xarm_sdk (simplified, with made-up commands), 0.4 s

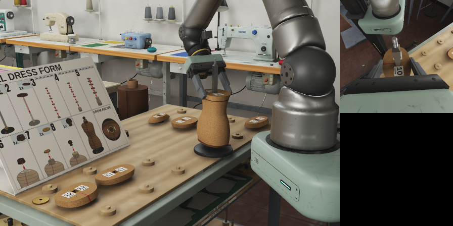R 135 -320 188, -12 69 -71, 99 17 -1, 73. Base. Camera 580 881 492, -24 -93 -27, -97 25 -1
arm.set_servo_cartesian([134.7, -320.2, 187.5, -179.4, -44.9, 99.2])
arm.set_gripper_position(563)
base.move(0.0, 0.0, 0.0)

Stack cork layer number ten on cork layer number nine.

arm.set_servo_cartesian([134.6, -320.1, 185.7, -179.4, -44.8, 99.2])
arm.set_gripper_position(656)
